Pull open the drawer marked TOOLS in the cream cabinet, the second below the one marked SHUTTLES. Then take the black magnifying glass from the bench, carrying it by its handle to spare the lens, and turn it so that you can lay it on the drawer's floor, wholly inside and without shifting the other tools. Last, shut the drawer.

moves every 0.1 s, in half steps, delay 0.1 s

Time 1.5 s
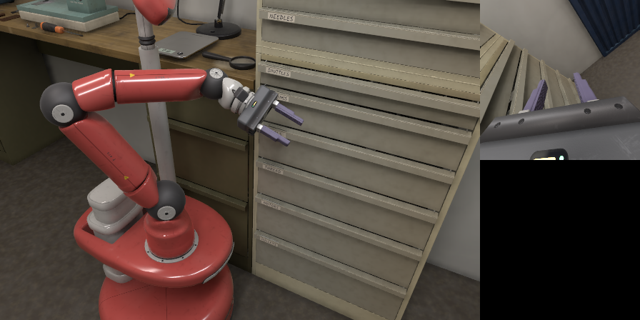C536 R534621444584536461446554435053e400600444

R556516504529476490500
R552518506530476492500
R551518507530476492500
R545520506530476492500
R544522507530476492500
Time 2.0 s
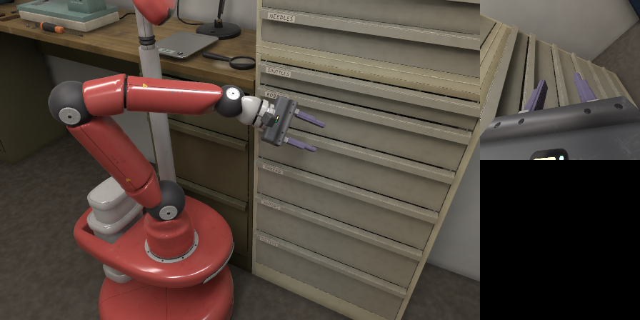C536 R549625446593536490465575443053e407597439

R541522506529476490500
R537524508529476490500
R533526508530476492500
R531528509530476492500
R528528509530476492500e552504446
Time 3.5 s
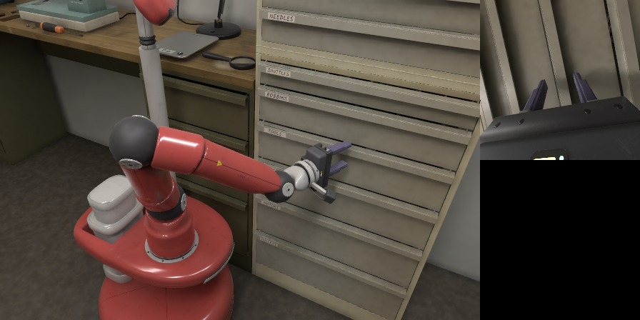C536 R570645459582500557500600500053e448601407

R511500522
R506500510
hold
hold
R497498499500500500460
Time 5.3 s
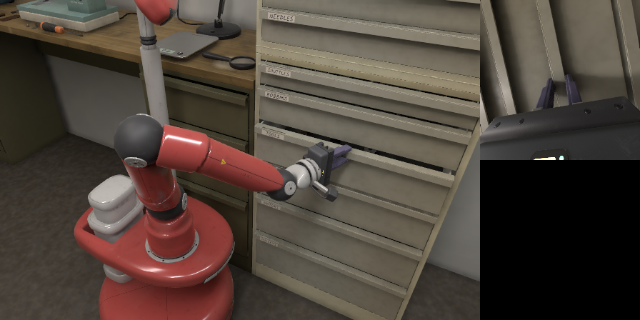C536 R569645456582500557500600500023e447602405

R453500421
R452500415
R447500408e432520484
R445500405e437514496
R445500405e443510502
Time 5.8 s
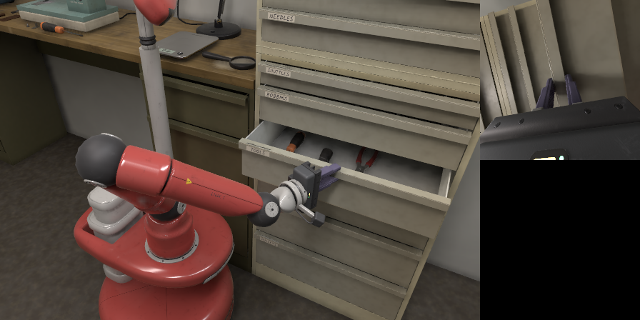C536 R558645436582500558500600500023e433607399

R445500405e450508506
R445500405
R448500405
R451500410
R455500417
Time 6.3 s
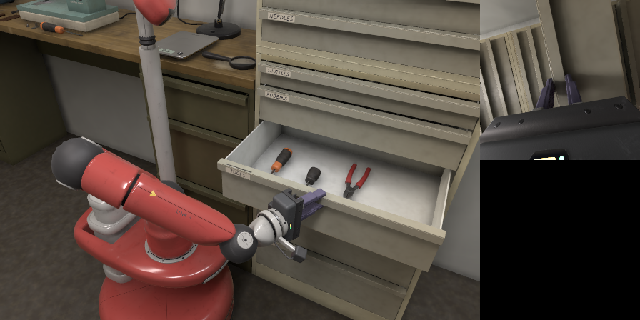C536 R543645410581500558500600500023e419610400

R461500430
R469500444
R479500461
R486500473500504500524
R492500484
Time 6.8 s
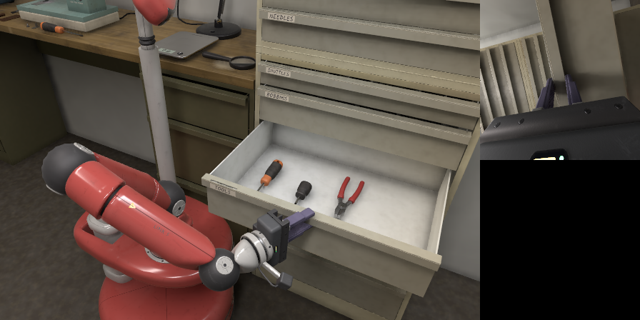C536 R537645399581500558500600500023e416612399

R494500490500502500500
R499498498
R499498498
R494498490
R488500479
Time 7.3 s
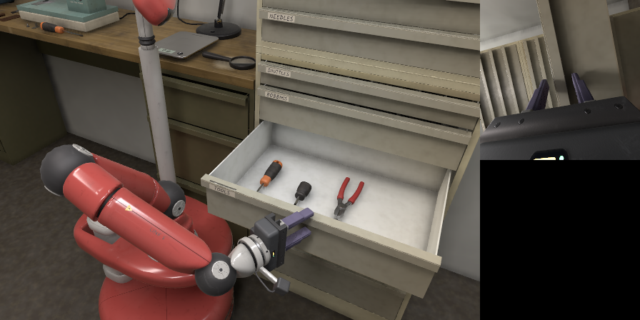C536 R535646395582500557500600500047e415612399

R485500474
R484498473
R488498484
hold
hold
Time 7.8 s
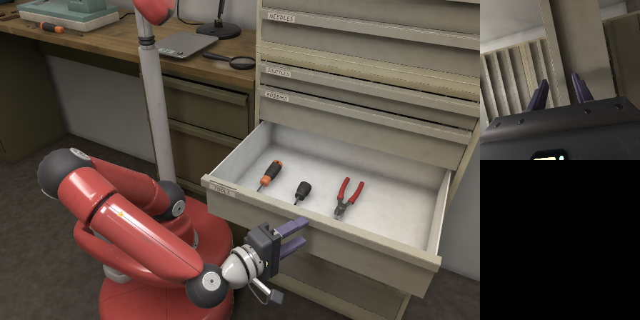C536 R532646390582500557500600500047e414614398

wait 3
R499496503
hold
R499498503
hold
hold
R499494503
R499480503e501480502
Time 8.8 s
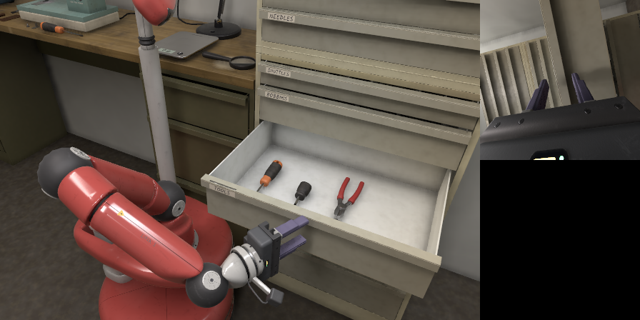C536 R532645390582500557500600500047e414613398

R500464500e503462501
R500454500e502454499
R499454503e500456500
R499464503e499462498
R499480503e499478498
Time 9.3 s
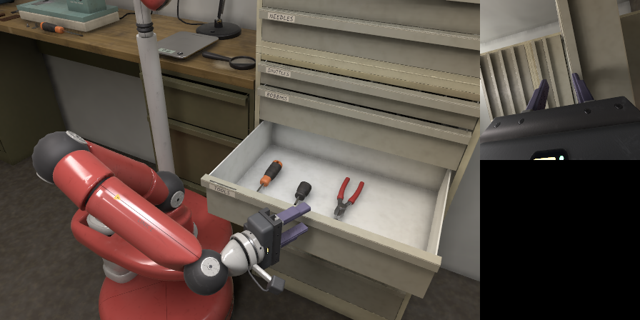C536 R532635390582500557500600500047e414604399

hold
hold
hold
hold
R497490507498498497500
R491482512498494492500
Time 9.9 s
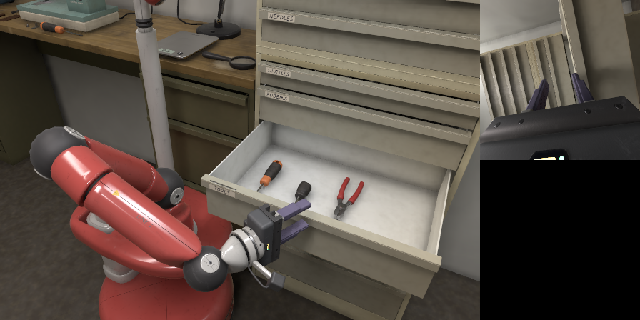C536 R532634390582500557500600500047e414602398

R483470522494490485500
R475460529490486480500
R470450539487482475500
R467448543485478471506
R467450546485478471500
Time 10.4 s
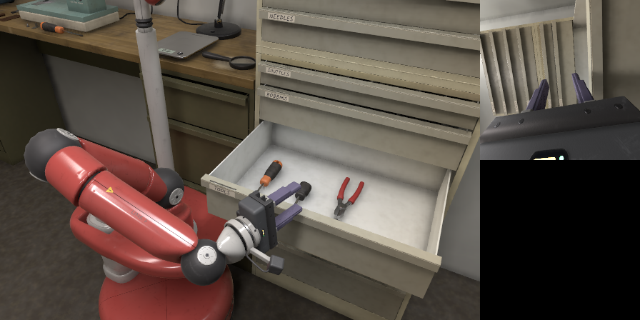C536 R527625396575493566515599494047e411603399

R466452548488478472500
R464454552486478473500
R462458550485478471500
R464460552485478471500
R463462555485478471500
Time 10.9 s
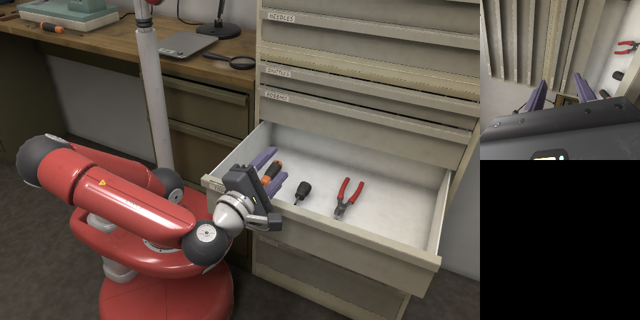C536 R518613409557485580541590487053e406606398

R462466558484478473500
R460468559484478473500
R460470559484480473500
R460474561485480474500
R459478564485478474500
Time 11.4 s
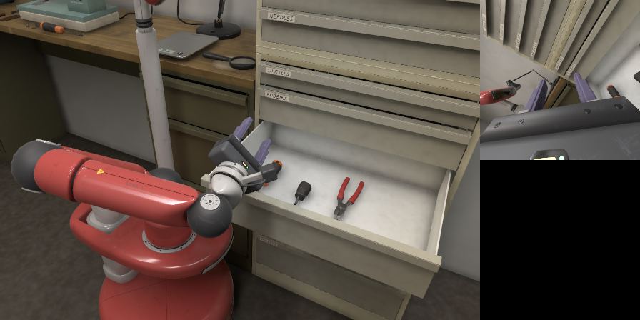C536 R507604424536486592566574486053e404608397

R457480565484478473500
R457482565484478473500
R457486568483478475500
R456488571483478475500
R456490571482478474500
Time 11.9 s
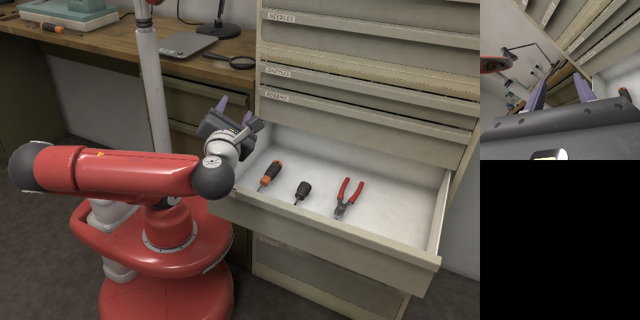C536 R495599443513495599585552491053e402609398

R454492572482478474500
R454492574483478475500
R452494573483478475500
R452494573482478474500
R452494573482480474500
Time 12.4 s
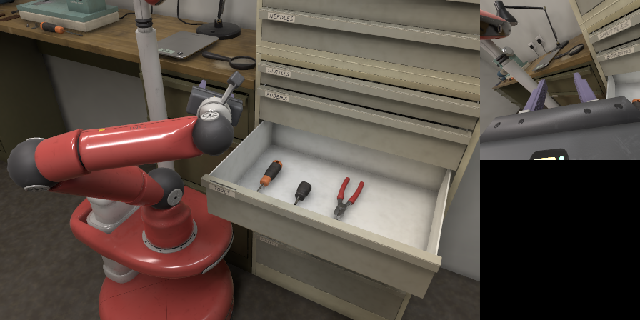C536 R482597462493511599596529503053e401608399

R454494574483480475500e508492502
R455496573481478476500e514488501
R458496574481478476500e519482505
R459498576481478476500
R462498574482476478500
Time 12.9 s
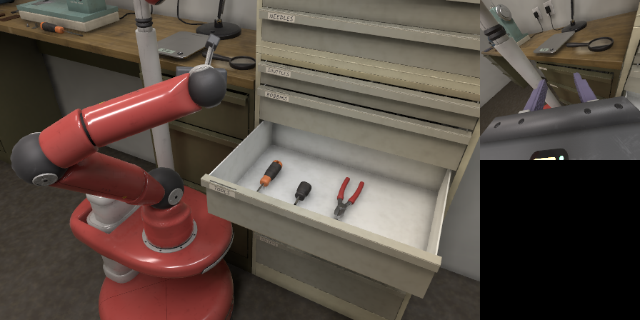C536 R471596480480529594598510518053e404606400

R466498572481476479500
R471498573481476479500
R476500573481476479500
R480500572480474482500
R486502571481474483500
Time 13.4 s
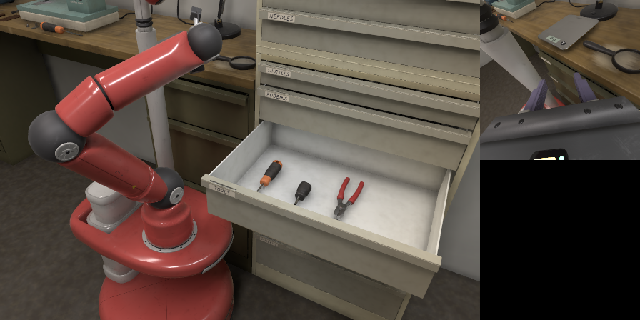C536 R462596502468553579591495541053e416593409

R493502570480472486500
R499504568480472486500
R506504569481472488500
R511504566484470489500
R517504564484468489500
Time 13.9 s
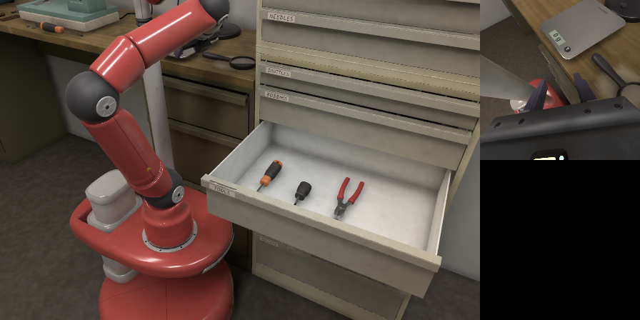C536 R461597521458571557576493564053e432581428

R524506563485468490500
R527506561484468493500
R529506553487470494500
R528506544490474494500
R522504529493482497500
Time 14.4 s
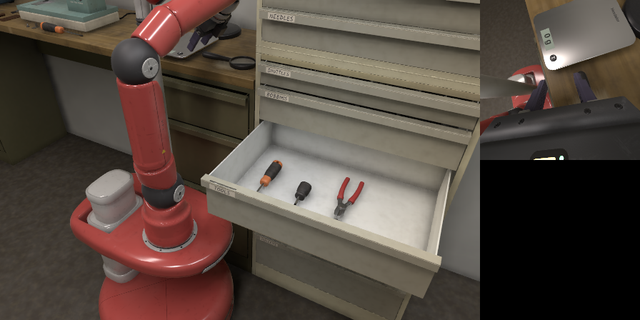C536 R468599537451581533554498584053e446577454

R514502520497488499500
R507500508
R503500501500498500500
hold
R499498498
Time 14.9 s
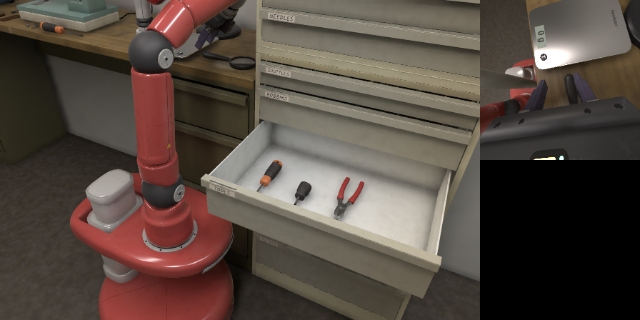C536 R471599541449582527547500588053e449577459

R499498498
R504502502
R511510507
R516522511
R516534511
R511536507
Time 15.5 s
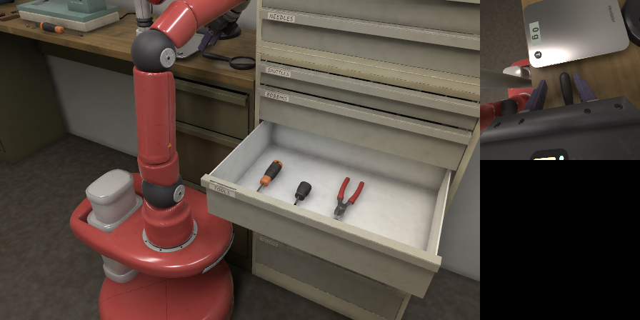C536 R473603543449582527547500588053e450577461

R507532503
R502522499
R501512497
R501506497
hold
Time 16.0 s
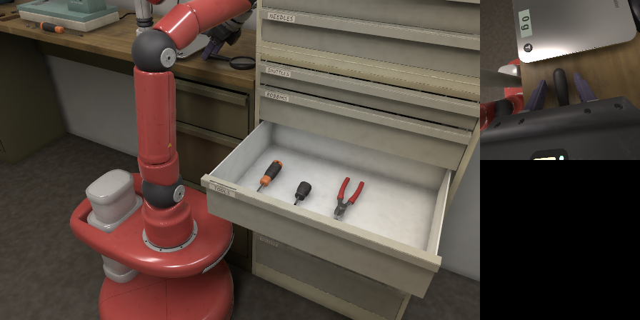C536 R475609544449582527547500588053e450577461

hold
R499498498500500500460
R499498498500500500460
R499498498500500500460
R499498498500500500469
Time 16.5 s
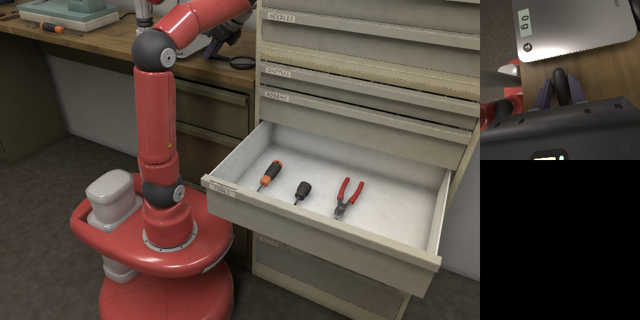C536 R475609544449582527547500588025e450577461

hold
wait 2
R499490498
R497478495
R491464489
R488456484
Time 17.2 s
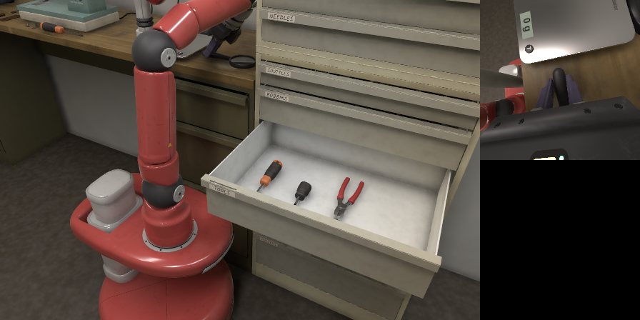C536 R474606543449582527547500588025e450577461

R487462482
R489476486
R492490491
hold
R499498498
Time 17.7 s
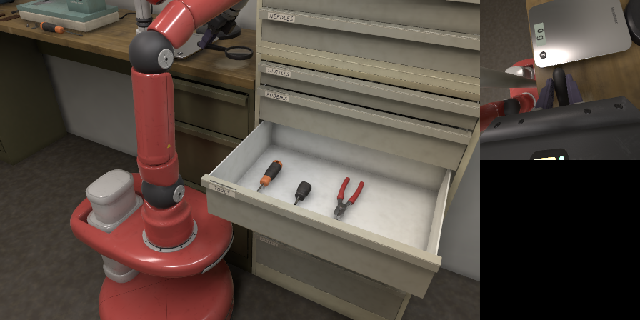C536 R472600540449582527547500588025e449577459

hold
R498498497
R493498481501504497500
R486496462505508497500
R483496440510518494500e461504416
R484502426515526494500e450510388
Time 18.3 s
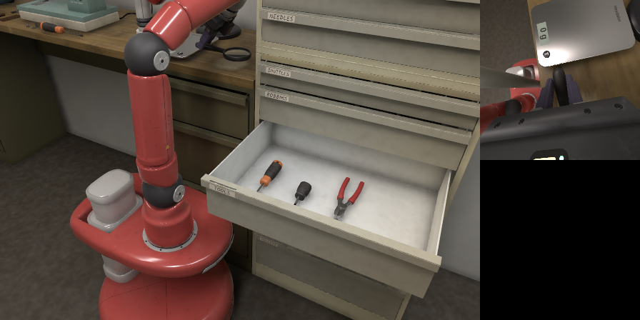C536 R470600535451582531551497586025e444577449

R489506423518532494500
R496510430518534494500
R503512438516536495500
R506512440514536496500
R510514443515536498500
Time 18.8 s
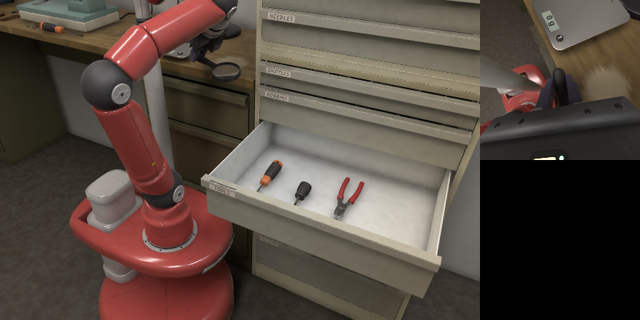C536 R468602518467577554572484567025e431582426

R513516448516536500500
R520516451514536501500
R523516453511536503500
R529518455509536504500e449534477
R533520457509536504500
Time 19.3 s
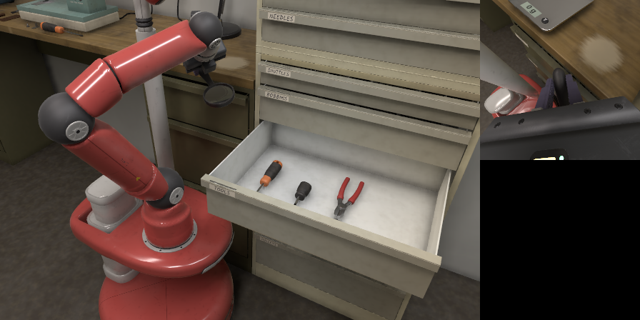C536 R473607503490567573591477534025e411594411

R539520460509538507500
R543520463507538508500
R547522465505538509500
R551524465503538510500
R554524465502538511500
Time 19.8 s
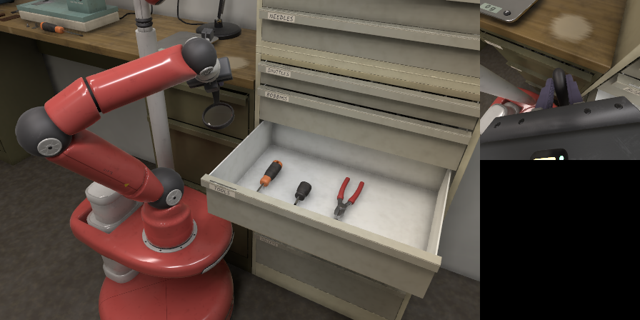C536 R484613493512562578598483499025e400599414

R557524466502538511500e486494527
R558524465502536511500
R562526463500536512500e494480552
R564526462498538513500e499472573
R566526463498538513500
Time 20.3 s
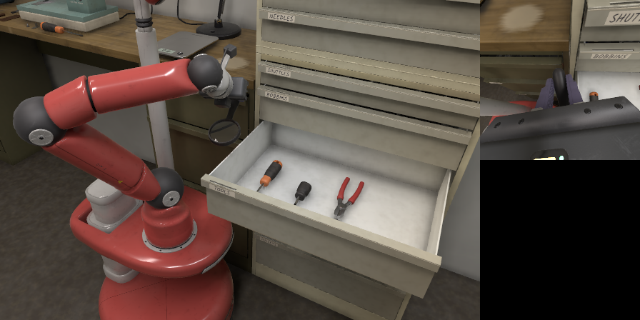C536 R498619485529562572595492468025e398596422

R570526458497538511500
R576526455496538512500
R581528452494536513500
R588530448494536513500
R595532445494534513500
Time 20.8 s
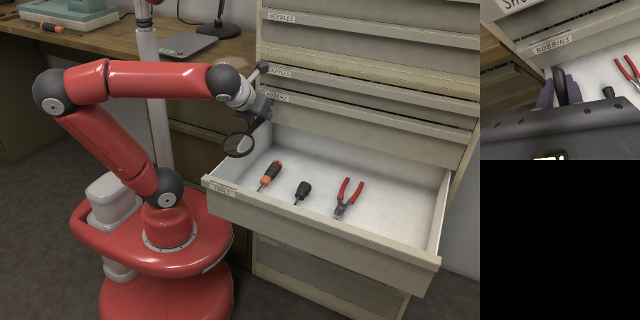C536 R520627472545570556577502436025e409585439

R598532446493530511500e588464531
R598532446492524510500e597470526
R599532448492520507500e604474526
R600532449494516506500
R600530452495510503500
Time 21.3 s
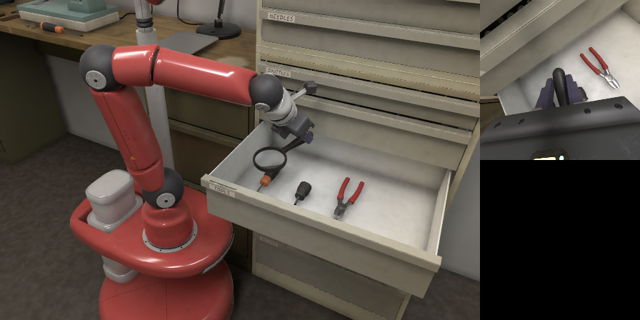C536 R544635460549577541560504420024e429578445

R600530452495506503500
R601530454495504503500
R599532455497502502500
R597534456496500500500
R596536459496498500500
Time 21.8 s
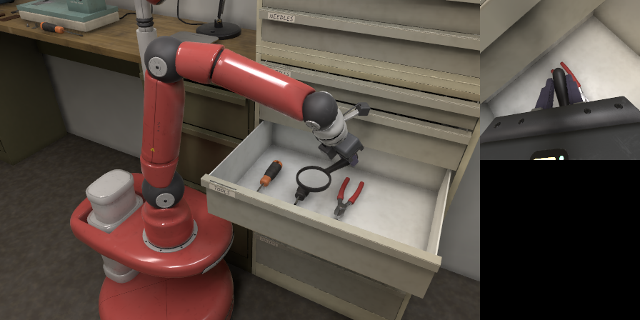C536 R574645446548580535555503417024e469580454

R595538460
R589544461497496499500
R582548465497496499500
R564554474497498499500
R544556481497498499500
